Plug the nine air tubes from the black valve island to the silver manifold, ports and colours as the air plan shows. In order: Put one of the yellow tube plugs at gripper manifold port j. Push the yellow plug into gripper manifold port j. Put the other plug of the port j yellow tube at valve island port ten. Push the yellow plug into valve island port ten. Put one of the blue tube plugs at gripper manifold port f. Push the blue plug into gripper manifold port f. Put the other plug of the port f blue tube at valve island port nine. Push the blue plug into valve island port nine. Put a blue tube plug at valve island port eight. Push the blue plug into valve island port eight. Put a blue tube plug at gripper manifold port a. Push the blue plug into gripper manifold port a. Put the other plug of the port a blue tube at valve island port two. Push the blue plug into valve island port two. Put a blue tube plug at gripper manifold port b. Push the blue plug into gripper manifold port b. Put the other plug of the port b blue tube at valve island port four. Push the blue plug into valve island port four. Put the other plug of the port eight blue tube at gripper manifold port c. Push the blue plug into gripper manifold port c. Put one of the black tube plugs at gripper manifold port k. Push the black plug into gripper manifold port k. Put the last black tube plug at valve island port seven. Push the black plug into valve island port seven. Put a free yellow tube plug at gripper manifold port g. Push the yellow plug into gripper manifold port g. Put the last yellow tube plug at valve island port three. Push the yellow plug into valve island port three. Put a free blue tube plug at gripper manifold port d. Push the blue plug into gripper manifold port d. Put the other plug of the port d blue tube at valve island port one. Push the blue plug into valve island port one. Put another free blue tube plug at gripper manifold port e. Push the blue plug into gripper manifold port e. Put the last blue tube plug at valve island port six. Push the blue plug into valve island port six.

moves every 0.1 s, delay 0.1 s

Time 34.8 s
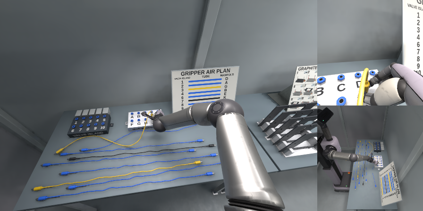C546 R489653375448578536555498583002t514529604i513550606m505538553r492536547e545570309

R499505499
R499505499
hold
hold
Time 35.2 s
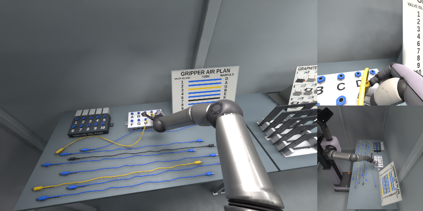C546 R489654375448578536555498583002t514529604i513550606m505538553r492536547e545571310

hold
Rt499507498i501493498
R499500500499500499500t501500500i500499500
R499495500496500495500t500498500i500501500
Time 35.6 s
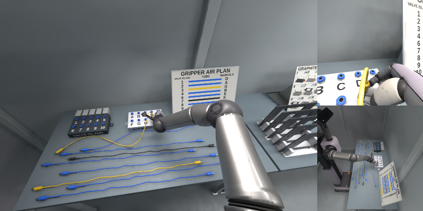C546 R489654375448578536555498583003t514528605i513551606m505538553r492536547e545571310

R498490501493500490500t500497500i500503500
R498485501490500486500t500497500i500504500
R498481502489500484500t500497500
R497480501488500483500
